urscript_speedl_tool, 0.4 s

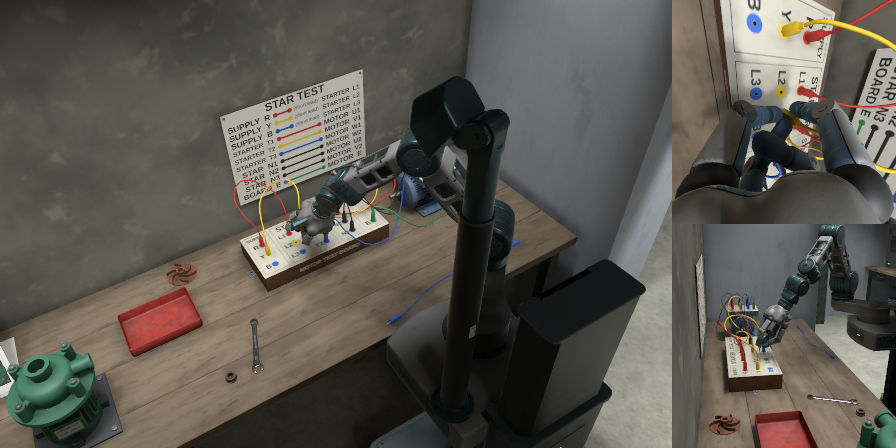R -159 1124 1225, -35 84 42, 23 -35 91, 0, tips 0 -16 157, 24 0 161, 0 -24 98, 2 0 145. Base. Camera 2006, -4 67 74, 100 7 0

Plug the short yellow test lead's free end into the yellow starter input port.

speedl(in_tool([0.025, -0.009, 0.027, 0.08, 0.01, 0.05]), a=5)
rq_move(255)
set_thumb([0.000, 0.000, 0.000])
set_index([0.000, 0.000, 0.000])
set_middle([0.000, 0.000, 0.000])
set_ring([0.000, 0.000, 0.000])
set_base([0.000, 0.000, 0.000])
